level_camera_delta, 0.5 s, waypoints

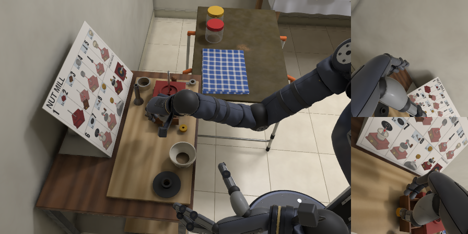R -61 803 598, 6 98 20, -86 -5 51, 28, tips 15 25 125, 24 68 126, 6 68 126, -10 40 66, -22 39 60. L 47 538 233, -60 9 80, 75 -29 59, 96, tips 15 12 123, 21 -106 124, 4 -106 125, -13 -107 122, -28 -104 102. Base. Camera 900, -1 80 61, 100 1 0

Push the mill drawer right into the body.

R496516494504460494501t500501500i499500500m500500500r500500500l500500500 L500500500
